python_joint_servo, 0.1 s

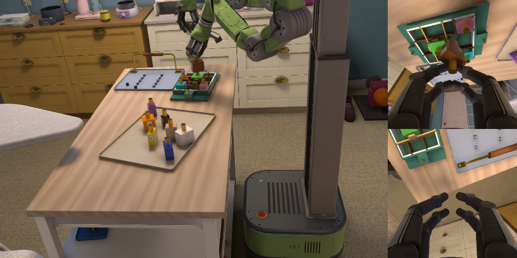R joints 27 -6 82 36 60 -148 53, 483 -402 205, 0 0 -100, 94 -34 -1, 14, tips 18 -15 146, 18 15 147, -18 15 146, -18 -15 146. L joints -49 -21 62 78 26 -116 -26, 425 -113 172, 42 -15 -90, 34 94 0, 11, tips 18 13 146, 18 -13 146, -18 -5 143, -18 6 143. Torso joints 730. Base. Camera 136 1559 768, 17 -85 -49, -99 -14 -9
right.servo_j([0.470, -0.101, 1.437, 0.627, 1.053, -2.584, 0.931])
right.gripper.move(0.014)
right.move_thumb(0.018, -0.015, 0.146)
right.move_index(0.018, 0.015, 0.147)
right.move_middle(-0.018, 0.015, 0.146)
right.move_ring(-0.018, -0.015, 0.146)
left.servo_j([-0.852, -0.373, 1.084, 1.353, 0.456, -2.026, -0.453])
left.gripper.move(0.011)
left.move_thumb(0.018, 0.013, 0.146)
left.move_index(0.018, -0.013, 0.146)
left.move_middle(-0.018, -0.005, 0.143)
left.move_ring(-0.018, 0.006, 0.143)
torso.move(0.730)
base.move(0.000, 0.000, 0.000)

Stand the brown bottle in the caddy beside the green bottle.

right.move_thumb(0.018, -0.014, 0.146)
right.move_middle(-0.018, 0.014, 0.147)
left.servo_j([-0.868, -0.292, 1.060, 1.304, 0.505, -1.991, -0.609])
left.gripper.move(0.000)
left.move_thumb(0.018, 0.000, 0.139)
left.move_index(0.018, 0.007, 0.136)
left.move_middle(-0.018, 0.008, 0.137)
left.move_ring(-0.018, -0.007, 0.136)
